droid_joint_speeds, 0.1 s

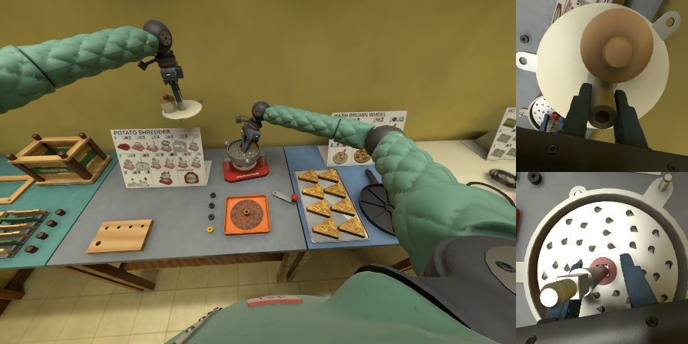R joints 68 39 -77 88 -83 71 -59, 842 -116 151, -10 47 -88, 98 20 0, 40. L joints 97 29 -92 76 -85 92 -43, 942 134 401, 0 0 -100, 100 0 0, 24. Torso joints 782. Base. Head -14 47. Camera 145 -20 739, 65 -16 -74, -24 -97 0

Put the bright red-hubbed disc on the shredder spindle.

[0.02, 0.01, 0.01, 0.01, 0.01, 0.02, 0.01, 0.64, 0.00, 0.00, 0.00, 0.00, 0.00, 0.00, 0.00, 1.00, 0.000, 0.000, 0.000, 0.00, 0.00, 0.00]
